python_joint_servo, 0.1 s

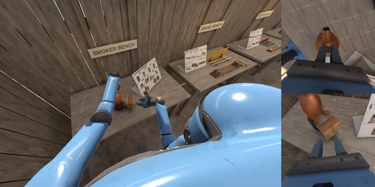R joints 18 -7 114 39 -74 129, 513 -213 196, 64 43 -64, 56 -83 0, 39. L joints -28 51 49 -15 -97 -103, 665 -37 252, 16 20 -97, 78 -63 0, 19. Torso joints 835. Base. Head -25 52. Camera 99 -31 904, 56 -26 -79, -42 -91 0
right.servo_j([0.310, -0.129, 1.988, 0.677, -1.292, 2.246])
right.gripper.move(0.039)
left.servo_j([-0.497, 0.887, 0.864, -0.259, -1.698, -1.797])
left.gripper.move(0.019)
torso.move(0.835)
base.move(0.000, 0.000, 0.000)
head.move(-0.437, 0.910)

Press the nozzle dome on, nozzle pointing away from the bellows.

left.servo_j([-0.498, 0.885, 0.840, -0.258, -1.672, -1.790])
left.gripper.move(0.000)
